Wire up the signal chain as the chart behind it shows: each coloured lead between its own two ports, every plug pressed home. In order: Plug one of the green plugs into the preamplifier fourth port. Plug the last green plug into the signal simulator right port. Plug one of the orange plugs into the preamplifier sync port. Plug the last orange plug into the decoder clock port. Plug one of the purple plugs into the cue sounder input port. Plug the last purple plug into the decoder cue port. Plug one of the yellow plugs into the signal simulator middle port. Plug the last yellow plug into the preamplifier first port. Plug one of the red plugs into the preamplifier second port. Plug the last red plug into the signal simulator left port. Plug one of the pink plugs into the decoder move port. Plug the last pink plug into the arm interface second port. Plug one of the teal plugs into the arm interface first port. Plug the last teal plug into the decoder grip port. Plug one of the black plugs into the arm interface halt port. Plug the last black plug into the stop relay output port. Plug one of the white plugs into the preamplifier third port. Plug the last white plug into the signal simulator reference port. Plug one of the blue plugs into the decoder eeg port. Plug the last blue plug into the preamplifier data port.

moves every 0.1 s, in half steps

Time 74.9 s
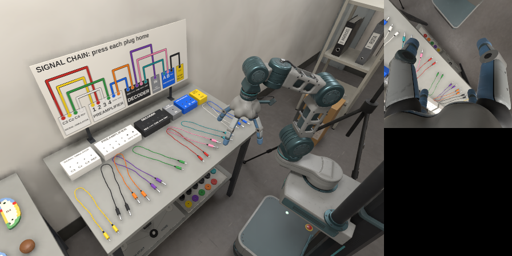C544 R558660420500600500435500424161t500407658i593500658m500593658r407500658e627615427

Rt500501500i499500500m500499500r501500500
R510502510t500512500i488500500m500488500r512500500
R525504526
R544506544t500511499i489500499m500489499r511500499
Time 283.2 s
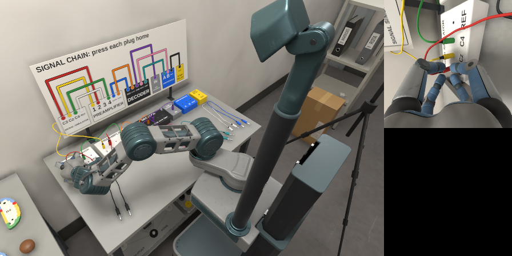C544 R379720412443559558477556421023t500479658i520500657m500520657r479500657e467642381

R491474512454498454500t500501500i502500501m500501501
R490478510453498451500t500505500i494500500m500496500r505500500
R488482510455496452500t500505500m500495500
R490486508465496464500t500505500i494500499m500495500r505500500
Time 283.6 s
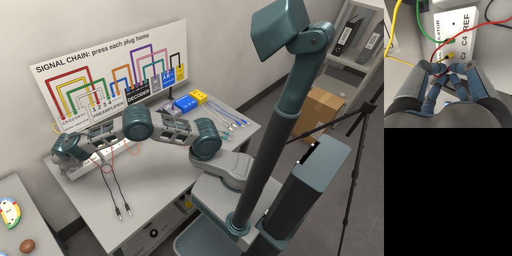C544 R377716414467588534493534406015t500483658i517500658m500517657r483500657e465634394

R496492507481498482500t500505500i494500500m500495500r505500500
Rt500505500i494500500m500495500r505500500
R500502500t500505500i495500500m500495500r505500500
Rt500500499i494500500m500495500r500500499
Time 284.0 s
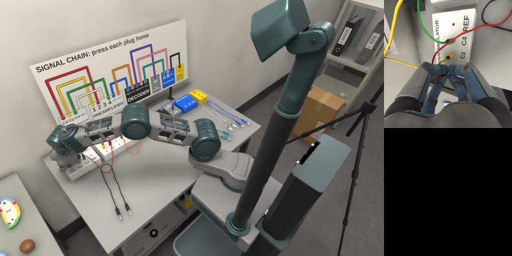C544 R377716414471591529495529404006t500487658i512500658m500512658r486500658e463635397

Ri493500499m500494499
R502506500t500502499i497500499m500498499r502500499
R502512500t500508497i491500494m500492495r511500495
R502518500
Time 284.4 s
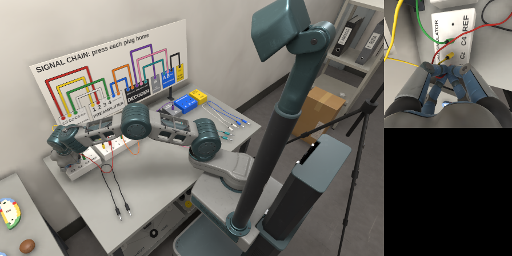C544 R377716414471591529495529404003t500488658i509500658m500510657r485500658e463635397

R504524501t500508497i491500495m500492496r512500495
R504530501t500508497i490500495m500491496r513500495
R506536501t500508496i489500494m500490495r514500494
R506538501499500496500t500509495i488500493m500489494r515500492
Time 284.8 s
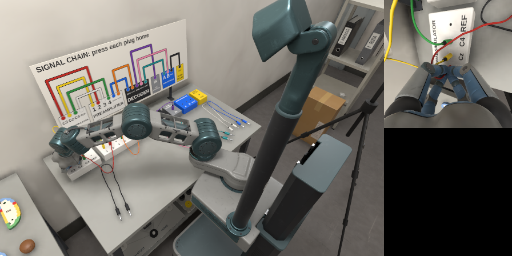C544 R378718414470591529494529405002t500488658i508500657m500509657r485500658e463635397

Rt500510495i487500493m500488493r516500491
Rt500511494i486500492m500487492r518500490
Ri485500491m500485491r519500490
Rt500512494i483500490m500484491r520500490
Rt500513493i483500489m500483490r521500488
R502524500i482500489
R500514500500500498500t500508495i489500493m500490494r515500492
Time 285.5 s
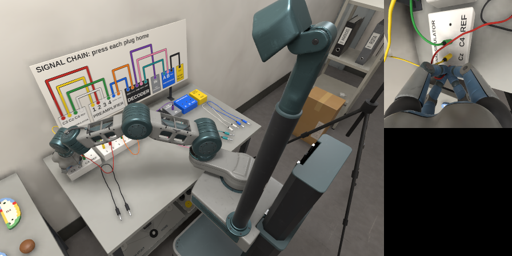C544 R378718414470591529494529404002t500488657i508500657m500509656r486500658e463635397

R500502498t500498499i503500498m500502499r503500497
R500498498500500500500t500491500i512500500m500511500r494500499
R500494498t500491500i513500501m500512501r493500499
R503488496t500491501r493500500
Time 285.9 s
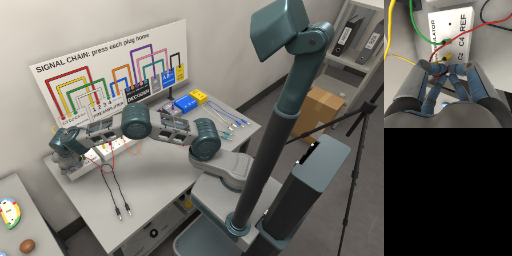C544 R378718413470591530494529405017t500481657i517500657m500517656r481500657e464635397

R507486493t500494501i504500501m500504501r497500501
R520482484
R535476470
R555468460497498495500t500502500
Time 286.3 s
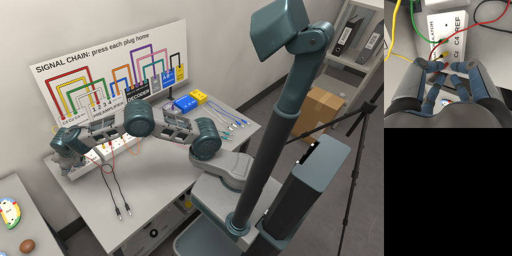C544 R382714410470591530494529405027t500476658i521500657m500521657r478500658e467629396

R573466462494496491500t500503500
R594474489491494484500e559444529
R609486516490492480500e565448550
R617498538487490475500
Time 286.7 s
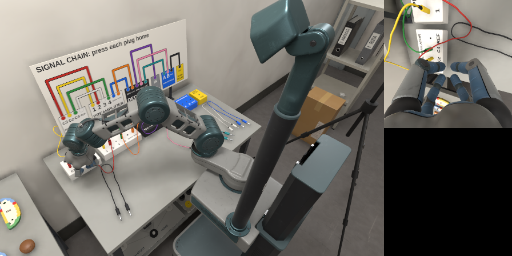C544 R401709406477594524501525403024t500478658i521500657m500521657r478500658e479618401

R615502546485488472500
R612506550484488470500
R612506552482488470500
R614506552480486467500
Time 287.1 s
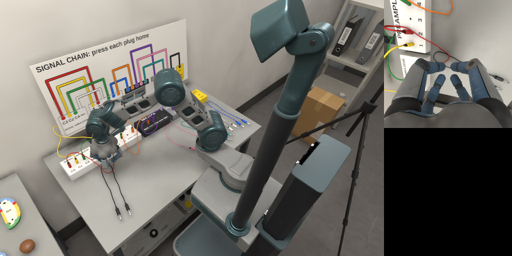C544 R425710416494599512513513402024t500479658i521500657m500521657r478500658e491610414

R614506552481486465500
R612508552481486465500
R610508551481484465500
R612506552479484465500
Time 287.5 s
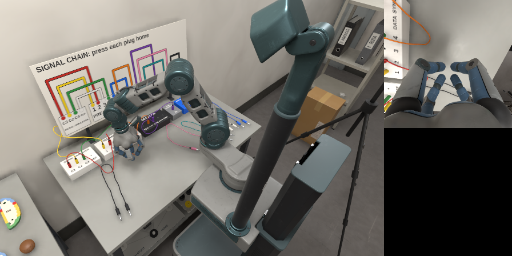C544 R449711426516599499524495403024t500479658i521500657m500521657r478500658e499607425

R612506552479486465500
R612508552481486465500
R612508552483486466500
R612508550482486468500
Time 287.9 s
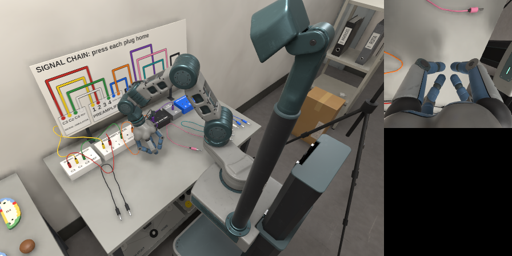C544 R473713436540591489531476408024t500479658i521500657m500521657r478500658e503608435

R612508550484486470500
R610512549485488472500
R610514549487490475500
R605520546488490479500
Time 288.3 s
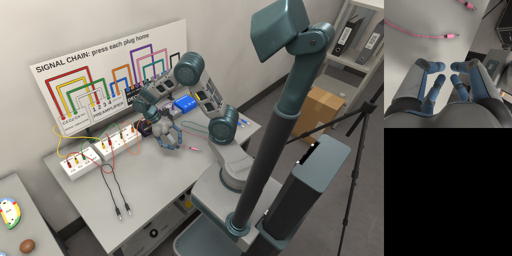C544 R497715446558580483532459415024t500479658i521500657m500521657r478500658e507610443

R595522542491492482500
R577522532495494487500
R556520524497496493500
R532512515
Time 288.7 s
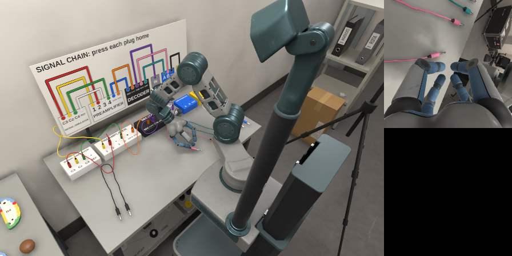C544 R514719453566573482531451418024t500479658i521500657m500521657r478500658e510612448

R511506506
hold
hold
hold
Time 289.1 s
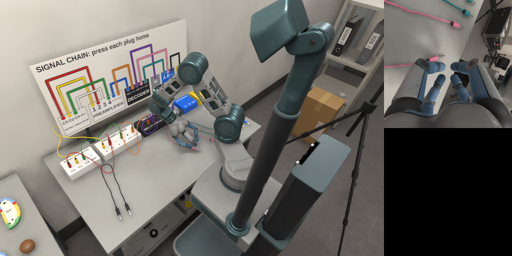C544 R516720454566573482532452418024t500479658i521500657m500521657r478500658e510613448

R502518509
R505536515
R506550520
R505552517
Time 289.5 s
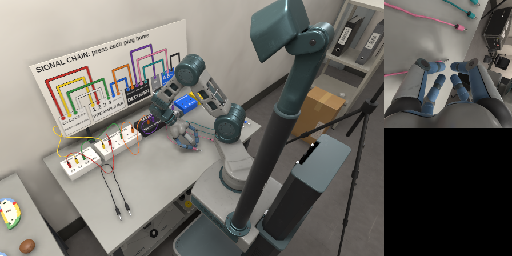C544 R517726457566573482531452418024t500479658i521500657m500521657r478500658e506617451

R502544511
R501532504
R500518500
Rr499500500
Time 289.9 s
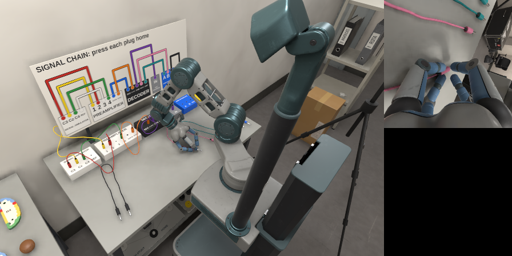C544 R517733458566573482531452418023t500480657i521500657m500521657r480500657e503621453

Rt500502499i495500498m500496498r503500498
Rt500507497i487500494m500488494r511500495
Rt500511495i480500490m500481490r519500491
Rt500513493i481500489m500481489r522500488
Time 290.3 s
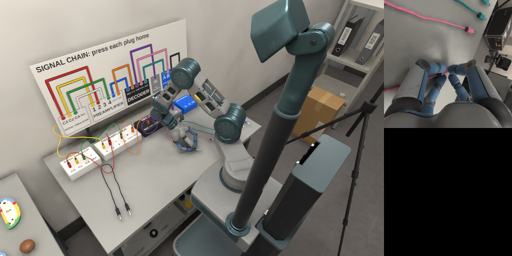C544 R517733458566573482532452418011t500482656i511500653m500512652r482500656e503622453

Rt500512494i488500493m500488493r520500489
Rt500511495i491500495m500491495r519500490
Rt500518490i481500487m500481488r529500482
Rt500524485i473500479m500472479r537500473
Rt500525484i473500478m500472478r538500472
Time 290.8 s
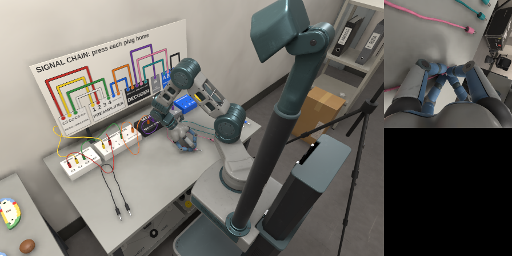C544 R517733458566573482532452418007t500483655i508500652m500509651r483500655e503622453

Ri473500478
Rt500524485r537500472
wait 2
R494480507502500502500t500521487i477500482m500476482r533500476
R484458517504502509500t500519489i480500485m500479485r531500479
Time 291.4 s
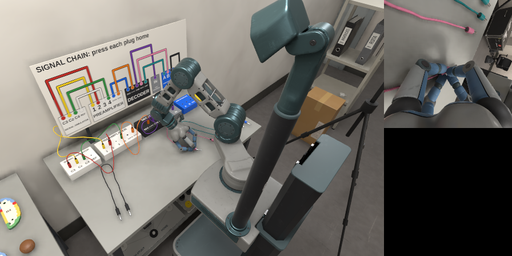C544 R516732459565574483532452418007t500483655i508500652m500509651r483500655e504621453

R467442532511504525500t500516491i484500489m500483489r527500483
R451440547520508541500t500511495i490500494m500490494r520500489
R446444554526512554500t500506498i497500499m500497499r513500494
R448452553527512559500t500505498i500500499m500499499r510500495
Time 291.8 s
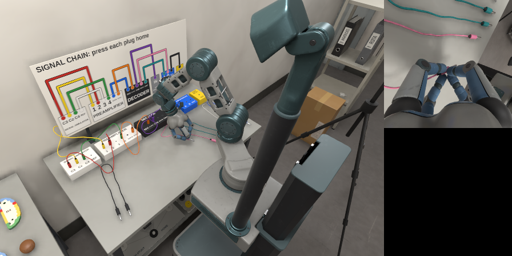C544 R507720468542590490538473411009t500482656i509500652m500510652r483500656e521608450

R451458549527512559500t500506497i498500498m500497498r512500494
R451462547528512561500t500509496i494500497m500494497r514500493
R451466547528512561500t500510495i492500495m500491495r517500491
R454466546528512561500t500512494i490500494m500489494r519500489
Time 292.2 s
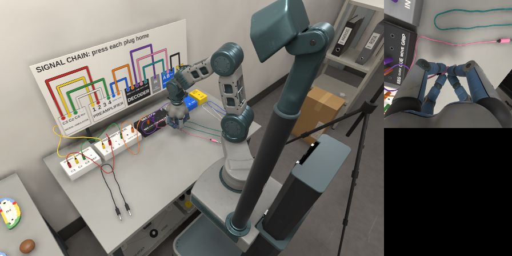C544 R495713479499600509534508406010t500482656i510500652m500511652r482500656e541600445

R451468547528512561500t500513493i488500492m500487492r522500487
R449470549528512563500t500515492i486500491m500486491r524500486
R444474556528512563500
R436480560526512561500r523500486e502512521
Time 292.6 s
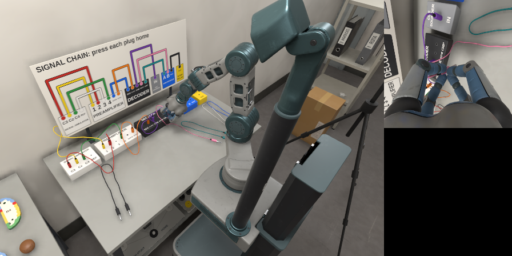C544 R483706490459586530515539409008t500482656i509500652m500510652r483500656e552598443

R436506562522510550500e469524541
R443532558519506537500
R461548539512504521500
R480550518504502509500
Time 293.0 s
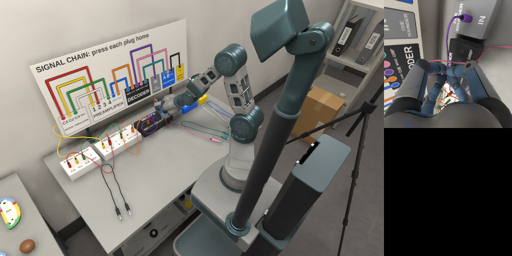C544 R471710502440568543498552414008t500482656i509500652m500510652r483500656e542604452

R495534505
Rt500512494i490500494m500490494r520500489
R500506500t500506497i497500499m500497499r512500494
Rt500504498i501500500m500500501r509500496
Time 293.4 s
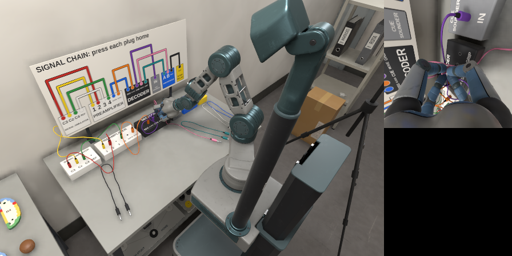C544 R470714502439567543497552415009t500482656i509500652m500510652r483500656e539607454

Rt500505498m500499500
Ri499500499
hold
R505500503500506500500
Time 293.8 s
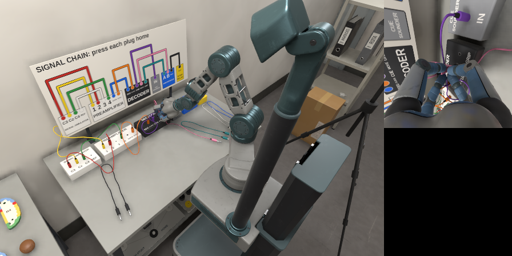C544 R470714503440567543496552415011t500481656i511500653m500511654r482500656e538607455

R512500511500516500500
R518500514500526500500
R519500516500530500500t500507497i496500499m500497498r511500495
R513498515500524500500t500508496i494500497m500494496r514500493
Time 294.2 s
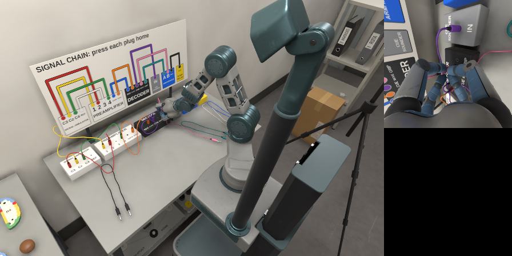C544 R474714506448567553481551416011t500481656i511500653m500511653r482500656e535606452

Rt500510495i492500495m500492495r516500491
R496500497t500508496i494500497m500494497r514500493
R485500483t500505498i499500500m500499500r509500496
R477500475
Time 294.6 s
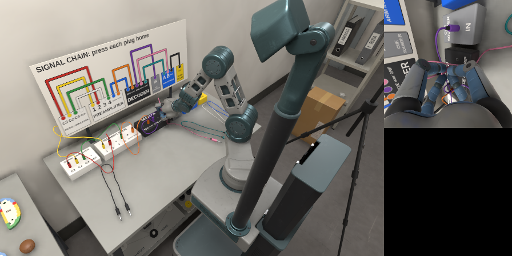C544 R472714504449567554479551417011t500481656i511500653m500511653r482500657e532606450

R476500477502500498500m500499499r509500495
R483502484
hold
hold
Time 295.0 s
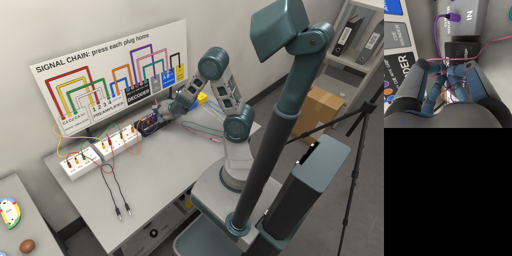C544 R470714502450567555479552417012t500481656i511500653m500512653r482500656e528606448

hold
R500510500t500509496i493500496m500492496r515500492
R500518500t500511494i490500494m500490494r518500490
R500520500498500500500t500512494i490500494m500489494r519500490
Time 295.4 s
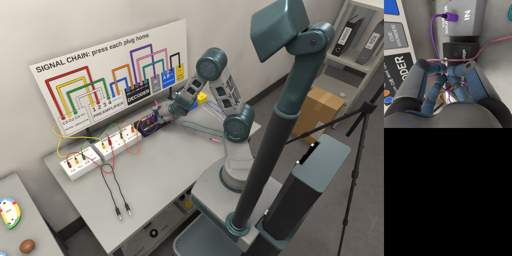C544 R470716502450567555479552417009t500482656i510500652m500510653r483500656e527608449

R500516500496500499500
R500512502496500497500
R500514502495500495500
R500518500495500495500t500514493i487500492m500487492r522500487
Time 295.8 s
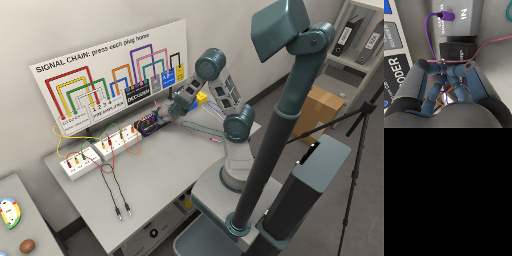C544 R469719502451569553480550416009t500482656i509500652m500510653r483500656e526609450

R502520500495500495500t500517491i483500489m500483489r526500484
R502518498493500493500t500519489i479500485m500479485r530500480
R502522498491500492500t500522487i476500482m500476482r533500477
R500524498489500492500t500524485i473500479m500473479r536500473
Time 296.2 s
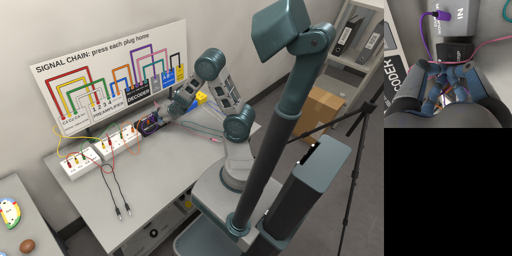C544 R470721502453573550482548414006t500484655i508500652m500509652r486500655e525609451

R503526496488500489500t500524485i472500477m500471477r536500473
R503524496490500490500
R503522496493500493500m500472477
R503522496r536500472
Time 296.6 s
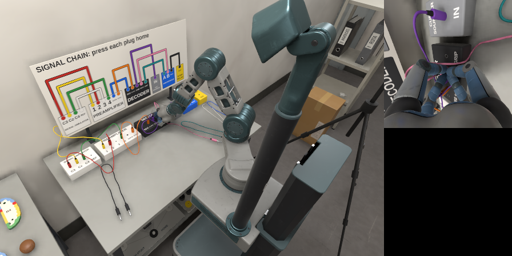C544 R470723502456576548483545413006t500484655i508500652m500509652r485500655e525609452

hold
hold
R502510498496500497500t500521487i476500481m500475481r532500476
R502500498498500500500t500510495i491500493m500490493r517500489
R500496500t500496501i510500503m500509503r497500500
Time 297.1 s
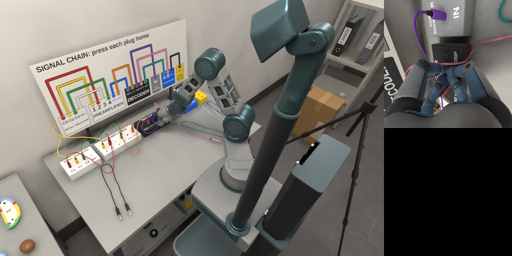C544 R470723502455575548483545413006t500484655i508500652m500509652r485500655e525609452

R500492498500500498500t500491503i517500506m500516506r490500503
R503488496t500490503i515500505m500514505r488500503
R506486493t500491502m500511503r488500503
R521482480t500496501i507500502m500508502r495500501
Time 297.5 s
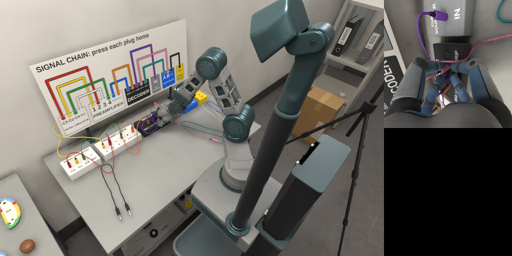C544 R470721501456576548483546413030t500474658i523500657m500523657r475500657e527608451

R534474464498504502500t500500501i504500501m500504501r499500500e545478470
R549468453485528505500t500502500i501500501m500500501r502500500e561476460
R559468451472554508500m500499500e568476457
R561478460463576511500i499500500e556484467
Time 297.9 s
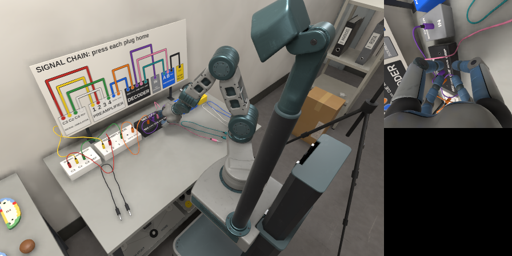C544 R480715492462579548465536414033t500474658i526500658m500526658r474500658e539603443

R559490469461588510500t500504500i496500500m500496500r504500500e537488479
R557496479465596511500t500506497i491500496m500490496r509500496e521494488
R552500484469598512500t500503500i497500500m500497500r503500500e503498496
R551502488475600511500t500507498i490500496m500490496r510500496e494498501
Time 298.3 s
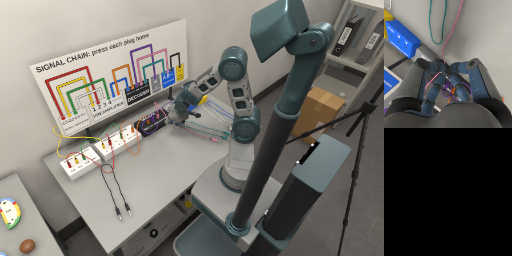C544 R493713487486589544415511449021t500479656i520500656m500520656r480500656e544601440

R547504489480600508500t500498501i502500501m500502501r498500501e489502504
R547504491485602505500t500498500i502500501e480506508
R546504493489604504500t500497501
R544504493495604503500r498500501
